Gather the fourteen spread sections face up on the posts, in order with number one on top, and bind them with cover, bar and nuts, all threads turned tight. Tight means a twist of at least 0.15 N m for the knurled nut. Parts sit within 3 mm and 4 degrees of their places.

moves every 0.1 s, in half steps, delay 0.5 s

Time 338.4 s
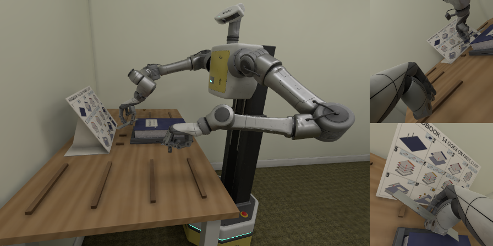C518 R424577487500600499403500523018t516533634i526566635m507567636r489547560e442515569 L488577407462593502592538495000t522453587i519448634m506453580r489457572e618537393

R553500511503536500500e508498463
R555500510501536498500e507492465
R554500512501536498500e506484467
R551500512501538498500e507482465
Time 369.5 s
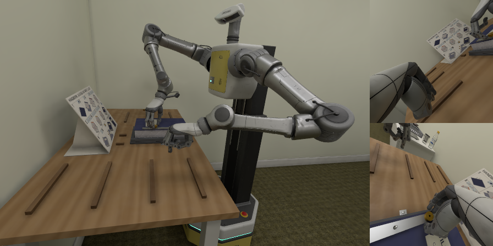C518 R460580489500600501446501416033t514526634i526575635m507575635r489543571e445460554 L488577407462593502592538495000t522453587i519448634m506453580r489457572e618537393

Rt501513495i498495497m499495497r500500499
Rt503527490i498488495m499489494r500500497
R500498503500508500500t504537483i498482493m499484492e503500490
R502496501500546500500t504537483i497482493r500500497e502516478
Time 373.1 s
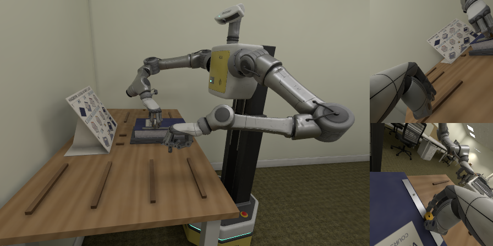C518 R460580488500600500565500424019t515531634i526567635m506565634r489546560e440505586 L488577407462593502592538495000t522453587i519448634m506453580r489457572e618537393

R500500503500492500500t500499501r500499506
R500500503500454500500i499501500r500500505
R502500501499412502500m501501500
R502500501500394500500t500501500r500500502
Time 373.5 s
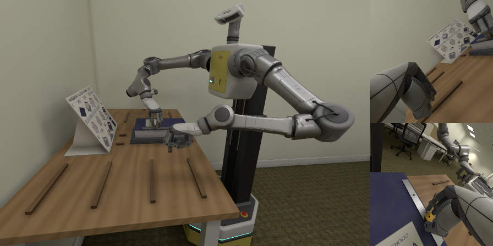C518 R460580488500600500565500424028t515528633i526572635m506570634r489545562e440505586 L488577407462593502592538495000t522453587i519448634m506453580r489457572e618537393

R503498500502390501500
R504496501502388501500
R503496502502388501500
R502498504502388501500
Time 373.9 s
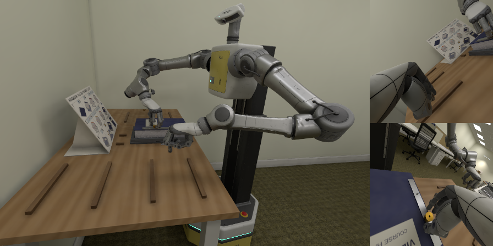C518 R460581488500600500581500442033t514525634i526575635m506574635r489544570e440507583 L489576407462593502592538495000t522453587i519448634m506453580r489457572e618537393

R500498503503388502500
R500496503503390502500
R500496503500390503500
R502498504500388503500
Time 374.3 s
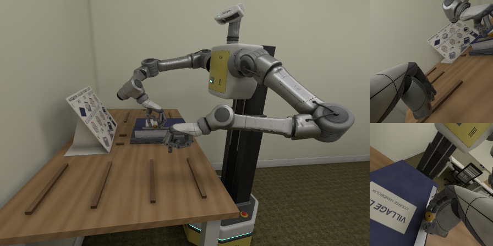C518 R461581488500600499598500521033t515526634i525575635m507575635r489544571e441508563 L488577407462593502592538495000t522453587i519448634m506453580r489457572e618537393

R502498504502388504500
R500496503502390504500
R499496502502390501500
R500498503502388501500
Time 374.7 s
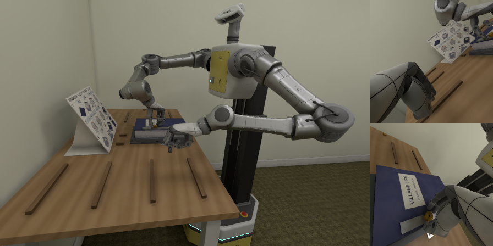C518 R461581488501600499551501586033t515526634i525575635m507575635r489544571e445502544 L488577407462593502592538495000t522453587i519448634m506453580r489457572e618537393

R499498504500390503500
R500496503499390502500
R500496503500390500500
R500498503500390500500
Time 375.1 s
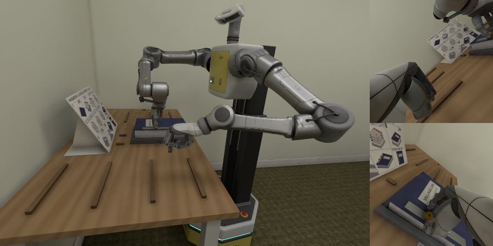C518 R461581489500600499470501595033t515526634i525575635m507575635r489544571e448492535 L489577407462593502592538495000t522453587i519448634m506453580r489457572e618537393

R499498502500392500500
R500496503499390502500e491444544
R500496503497390500500
R500496503498392499500
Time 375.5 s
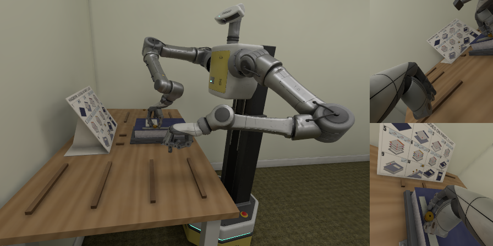C518 R460581489501600500409501541033t515526634i525575635m507575635r489544571e448480535 L489577407462593502592538495000t522453587i519448634m506453580r489457572e618537393

R500496503498400499500
R500496503498436499500
hold
R500498503
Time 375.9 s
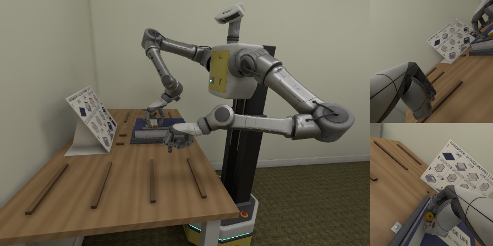C518 R460581488500600501408500460033t515526634i525575635m507575635r489544571e447468542 L488576407462593502592538495000t522453587i519448634m506453580r489457572e618537393

hold
hold
Rt500502500m500499500
Rt501505500i500496500m500496500
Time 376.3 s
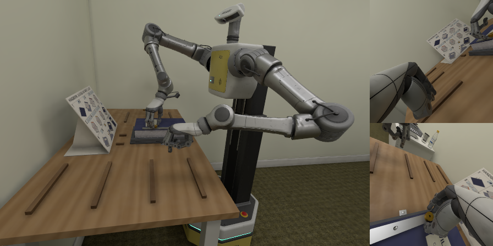C518 R460581489500600501447501415033t515526634i525575635m507575635r489544571e445460552 L488576407462593502592538495000t522453587i519448634m506453580r489457572e618537393

Rt501505500i500493500m500492500
Rt501505500i500491500m500496500
Rt501504500i500496500m500496500
Rt500499500i500496500m500496500
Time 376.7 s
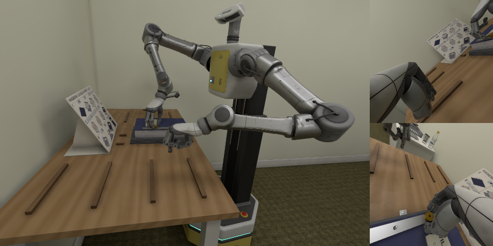C518 R460580489500600500446500416033t515526634i525575635m507575635r489544571e445460553 L488577407462593502592538495000t522453587i519448634m506453580r489457572e618537393

Rt501513496i499495498m499494498r500500499
Rt502525491i498490496m499490495r500500497
R502498501500506500500t503528490i498489496m499489495
R500498500500546500500t503527490i498488496m499488495r500500497e503516477
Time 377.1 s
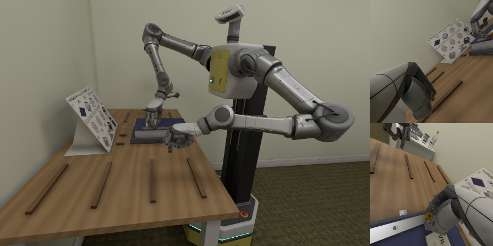C518 R460580489500600500446500416021t515531634i525568635m507569635r489544571e445460553 L488577407462593502592538495000t522453587i519448634m506453580r489457572e618537393

R500498500500588500500t503529488i498486495m499487494r500500497
R502498501500606500500t503532486i498486495m500487494r500500497e507548445
R500498503500610503500t503534485i497484494m500486494r500501497
R502498501502612501500t503532486i497484494m500487494r500501497
R502498501502612501500t502530488i497486495m500489495r500501497
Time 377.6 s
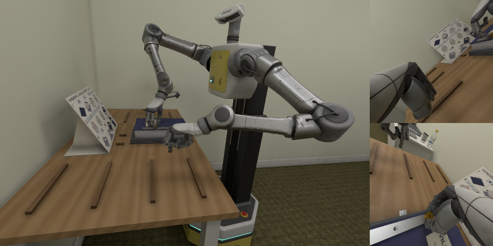C518 R460581489501600500441501419016t516534634i525566634m506566634r489544568e445460553 L488576407462593502592538495000t522453587i519448634m506453580r489457572e618537393

R500498503502610501500t502527490i498487496m500490496r500501497
R500500503500610500500t501524491i498488496m500491496
R502500501500610500500t501522493i498489497m500492497r500501498
R503500502500610500500t501520493i498491497m500493497r500501499
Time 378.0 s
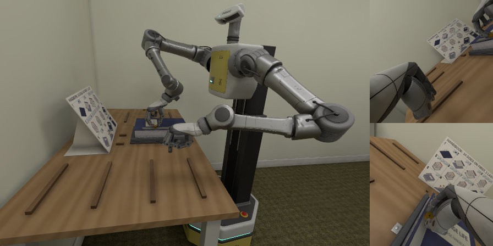C518 R460581489501600500401500486014t516535634i525566635m506564634r489544564e446469543 L489577407462593502592538495000t522453587i519448634m506453580r489457572e618537393

R503500502500610500500t500518494m500494497
R503500502500610500500t500516495i498492497m500494498
R503500502500612500500t500516495m500495498
R503500502500610500500t500518495i498491497m500494498
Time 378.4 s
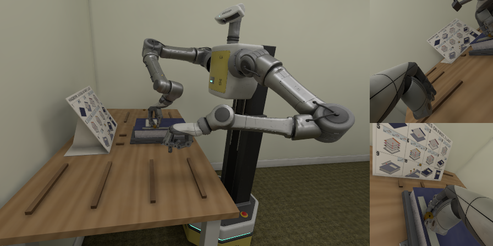C518 R461580489500600499423501564015t516534634i526565635m506565634r489546561e448482535 L489577407462593502592538495000t522453587i519448634m506453580r489457572e618537393

R503500502498610499500t500519494i498490497m500493497
R503500502498610499500t500521493e484538553
R503500502498610499500t500520493
R503500502498610499500t500520493
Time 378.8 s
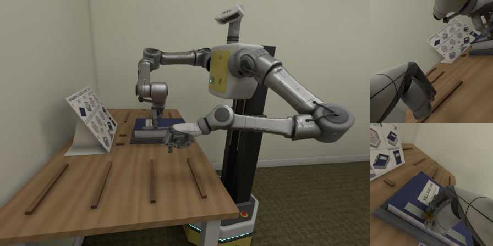C518 R461580488499600500495500600016t516534634i526566635m506565635r489546560e448494536 L488577407462593502592538495000t522453587i519448634m506453580r489457572e618537393

R503500502498610499500t500519494
R503500502497610500500t500519494m500494498
R502500501497610500500t499519494
R502500501496610499500t499519494i499491497
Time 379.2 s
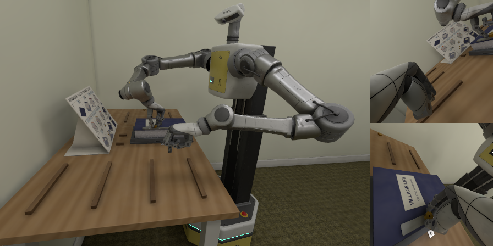C518 R460581488499600501571500570016t516534634i525566635m506565634r489546560e445503544 L488577407462593502592538495000t522453587i519448634m506453580r489457572e618537393

R502500501496612499500t499519494
R502500501496604499500t499514496i499494498m500496498
R503500502497564498500t500505499i499498500m500499500
Rt500499500i499501500m500501500
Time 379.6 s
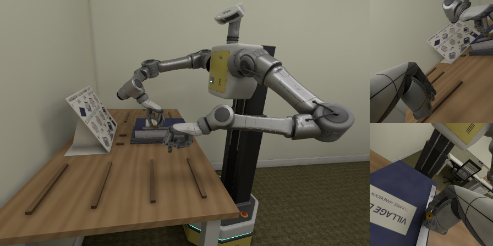C518 R460581488499600501600502495016t516534634i525566635m506565634r489546560e441509563 L488576407462593502592538495000t522453587i519448634m506453580r489457572e618537393

hold
Ri500501500m500501500
Rt500500499i500501500m500501500
Rt500498500i500504500m500504500
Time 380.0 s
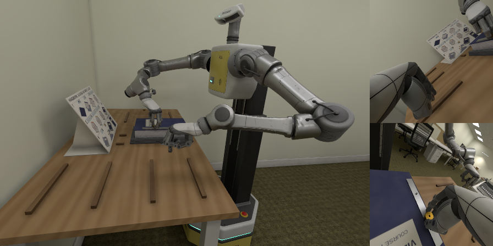C518 R460581488500600501568501427016t516533634i526565635m506565635r489546560e440509584 L489576407462593502592538495000t522453587i519448634m506453580r489457572e618537393

R502498501t499494500i500508500m500509500r500499503
Rm500509500r500499506
Rt500497500m500505501r500499506
Rr500499506
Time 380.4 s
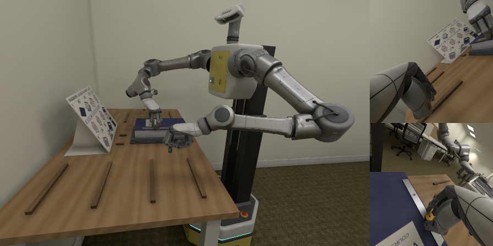C518 R460581488500600501566500424020t515531634i526567635m506566635r489546560e440508587 L488577407462593502592538495000t522453587i519448634m506453580r489457572e618537393

Rt500501500r500499505
R500498503499494502500r500499504
R500498503499454502500r500499502
R503500502502412501500
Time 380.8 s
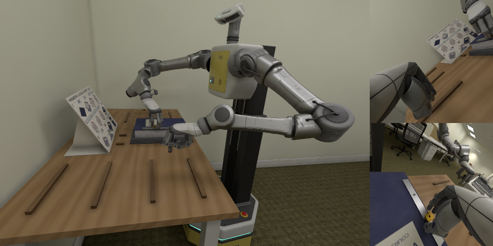C518 R460581488500600500566500425033t514526634i526574635m506575635r489545565e440508587 L488577407462593502592538495000t522453587i519448634m506453580r489457572e618537393

R503500500502394501500
R503498500501390498500
R503498502503388500500
R503496502502390501500
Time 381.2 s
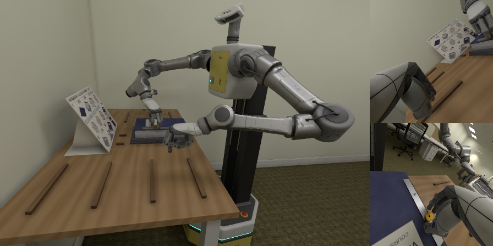C518 R460581488500600500570500429033t515526634i526575635m506576636r489544571e440508587 L489576407462593502592538495000t522453587i519448634m506453580r489457572e618537393

R503496502502390501500
R502498504502390501500
R500498503503388502500
R500498503502388504500
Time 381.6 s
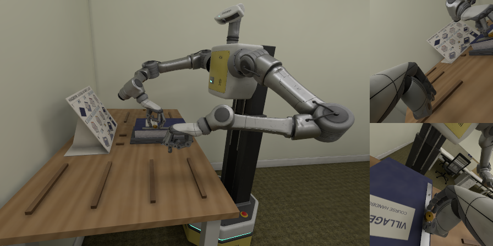C518 R461581488500600499600500500033t515526634i526575635m506576636r489543571e441511569 L488577407462593502593538495000t522453587i519448634m506453580r489457572e618537393

R502496504500390503500
R502496504502390501500
R500498503502388501500
R500498503500390503500
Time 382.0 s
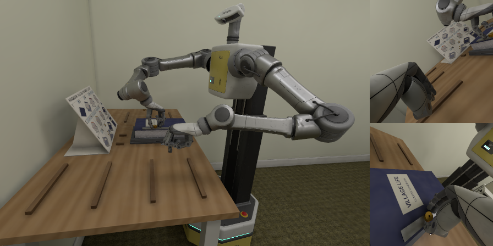C518 R461581488501600499575500566033t515526634i526575635m506576636r489543571e444506549 L488577407462593502592538495000t522453587i519448634m506453580r489457572e618537393

R500496503500390503500
R499496504500390503500
R499498504502390501500
R499498502500390500500
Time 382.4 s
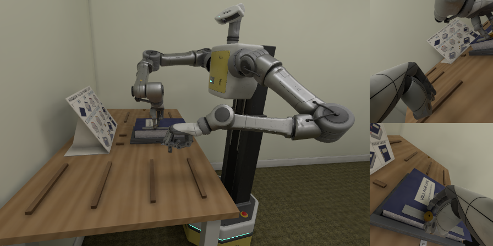C518 R461581489501600499490501600033t515526634i526575635m506576636r489543571e447496537 L489577407462593502592538495000t522453587i519448634m506453580r489457572e618537393

R500496500500392500500e493440528
R500496503499392502500
R500496503499392502500
R500498503498392499500e487448559
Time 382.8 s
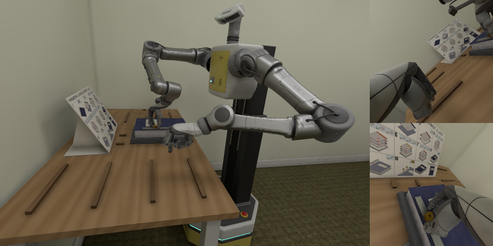C518 R460581489500600500419501559033t515526634i526575635m506576636r489543571e448485535 L489577407462593502592538495000t522453587i519448634m506453580r489457572e618537393

R500498503498390499500
R500496503498398499500
R502496504498438499500
R500496503498480499500
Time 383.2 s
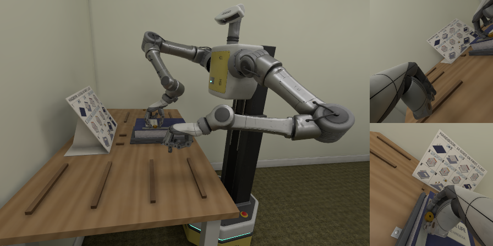C518 R460581489500600501402500480033t515526634i526575635m506576636r489543571e447472541 L488577407462593502592538495000t522453587i519448634m506453580r489457572e618537393

hold
hold
hold
R500500503t500502500i500498500m500498500
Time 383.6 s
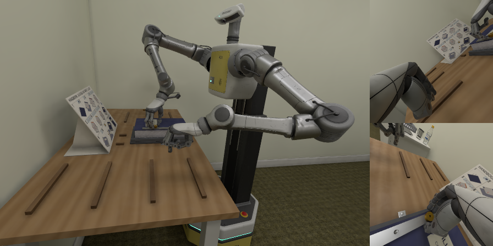C518 R460581489499600501443500418033t515526634i526575635m506576636r489543571e445462552 L488576407462593502592538495000t522453587i519448634m506453580r489457572e618537393

Rt501505500i500495500m500494500
Rt501505500i500495500
Rt501505500i500495500m500494500
Rt501504500i500495500m500494500
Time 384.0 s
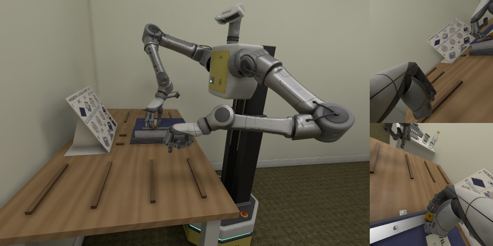C518 R460581489500600501446500416033t515526634i526575635m506576636r489543571e445461554 L489577407462593502592538495000t522453587i519448634m506453580r489457572e618537393

Rt500503499i500499499m500498499
Rt501515495i499494498m500494497r500500498
Rt503526490i498489496m500490494r500500497
R502498501500506500500t504534486i497485495m499485493r500500497
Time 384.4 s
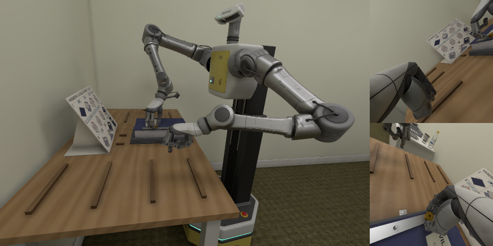C518 R460581489500600500446500416024t515531634i526570635m506570636r489543571e445461554 L488577407462593502592538495000t522453587i519448634m506453580r489457572e618537393

R500498500500546500500t504536484i497484494m499484492r500500497e501518476
R500498500500588500500t504537483i497482493m499483492r500500497
R500498500499606502500t504536484m500485493r500500497e506548447
R502498501499612502500t503533485i498483494m500487494r500501497
R502498501502612501500t503531487i498485495m500489495r500501497
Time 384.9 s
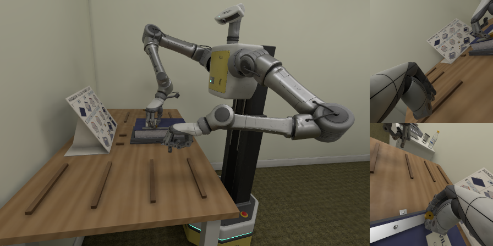C518 R460581489500600500446500416016t516534633i526566635m507566634r489543569e445461554 L488577407462593502592538495000t522453587i519448634m506453580r489457572e618537393

R502498501502610501500t502528490i498487496m500490496r500501497
R502498501502610501500t502525491i498488496m500492496
R502498501500612500500t501522492i499489496m500493497r500501498
R502498501500612500500t501520493i499491497m499494497
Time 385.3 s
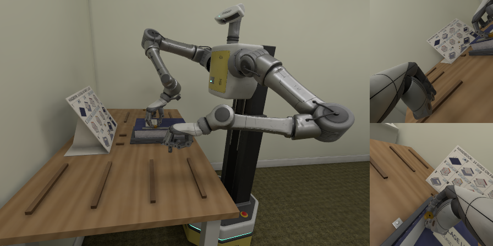C518 R460581489501600499406500465015t516534634i525566634m506564634r489544565e445468547 L489577407462593502592538495000t522453587i519448634m506453580r489457572e618537393

R502498501502612501500t500518494r500502499
R502498501500610500500t500517494i499492497
R500498503500610500500t500518494i499491497
R500500503500610500500t501521493i498489496m500492497e498534509
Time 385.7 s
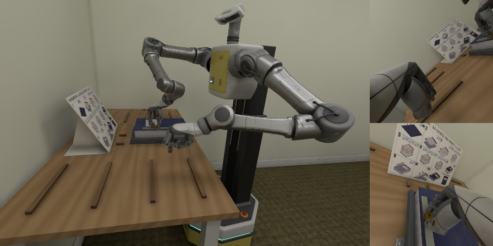C518 R461581489500600500411501546016t516534634i525566635m507565635r489545562e447480537 L489577407462593502592538495000t522453587i519448634m506453580r489457572e618537393

R500500503500612500500t501525491i498488496m500491496e494522518
R500498503500612500500t501526491i498487496m500491496
R500498503498612499500t501527490m500490496
R500500503498612499500t501526490
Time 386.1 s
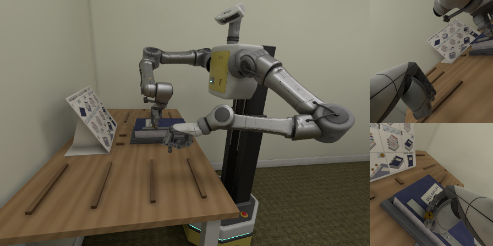C518 R461581489500600499465500593016t516534634i526567635m506565635r489547560e448493535 L488577407462593502592538495000t522453587i519448634m506453580r489457572e618537393

R499498504498612499500t501524492m500492497
R501498506498610499500t501522492i497488496m500493497e482540595
R501500506498612499500t500521493i497489496m500494498
R501500506498612499500t500519494i497491497m500495498
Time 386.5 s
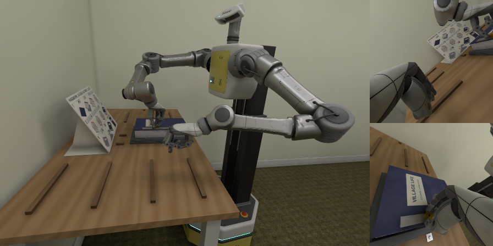C518 R461581488499600500554500584015t516534634i527566635m506564634r489547560e446499540 L489577407462593502592538495000t522453587i519448634m506453580r489457572e618537393

R502500504498612499500t500518494m500496498
R502500504498612499500t500517495i498492498m500496499
R502498504497604498500t500513496i498494498m500497499
R504498505497566498500t500504499i499498499m500499500
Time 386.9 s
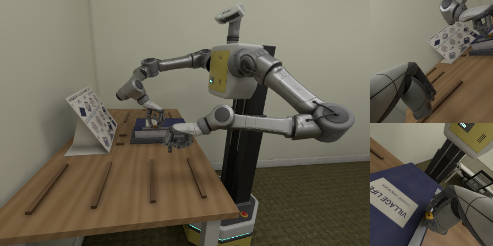C518 R460581488499600501599501517015t516534634i527566635m507564634r489547560e442507557 L488576407462593502592538495000t522453587i519448634m506453580r489457572e618537393

Rt500500499i500500499m500500499
Rt500499500i500501500m500500499
Ri500501500
Rt500499500i500502500m500501500
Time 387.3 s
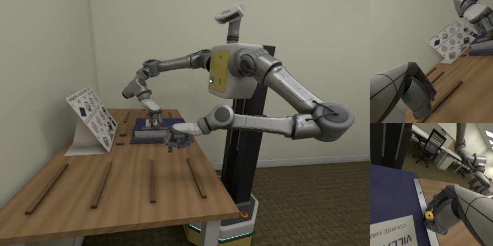C518 R460581488499600502579502438016t516533634i526566635m507565635r489547560e440509579 L488576407462593502592538495000t522453587i519448634m506453580r489457572e618537393

Rt500498500i500504500m500503500
Rt499494500i500507501m500509501r500499503
R502498501t499496500m500511501r500497506
Ri500504500m500506500r500497507
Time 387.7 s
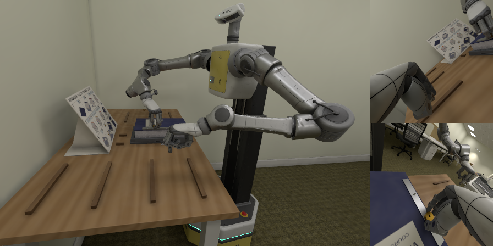C518 R460581488500600501566500425020t515531634i526567635m507566634r489547560e440507586 L488577407462593502592538495000t522453587i519448634m506453580r489457572e618537393

Rm500501500r500498507
hold
R502498501499494502500r500500503
R502500501499456502500
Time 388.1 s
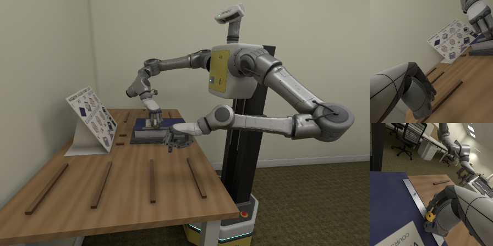C518 R460581488500600500566500425029t515527634i526572635m507572635r489546562e440507587 L488576407462593502592538495000t522453587i519448634m506453580r489457572e618537393

R503500502500412500500
R502500501500392500500
R502498501502390501500
R503496502502390501500
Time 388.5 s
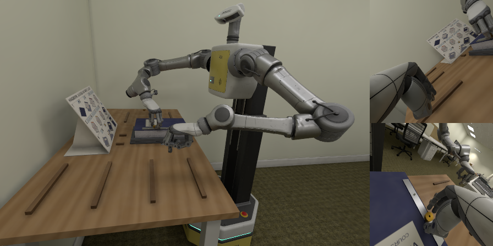C518 R460581488500600500566500425033t514526634i526575635m507575635r489543570e440507586 L488577407462593502592538495000t522453587i519448634m506453580r489457572e618537393

R503496502502388501500i499500500
R503498502502388501500
R502498501503390502500
R500496503503390502500
